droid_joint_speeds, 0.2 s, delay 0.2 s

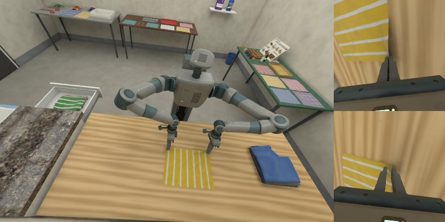R joints 114 30 -126 136 -114 65 19, 504 -141 829, 34 0 -94, -94 -1 -34, 16. L joints 104 41 -114 138 65 -76 12, 499 180 827, 34 1 -94, -94 -1 -34, 2. Torso joints 592. Base. Camera 897 -217 1752, -63 3 -77, -9 99 11

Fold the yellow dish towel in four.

[0.00, 0.00, 0.00, 0.00, 0.01, 0.00, -0.01, 0.87, 0.00, 0.01, 0.00, 0.00, 0.00, 0.00, -0.01, 0.87, 0.000, 0.000, 0.000, 0.00]
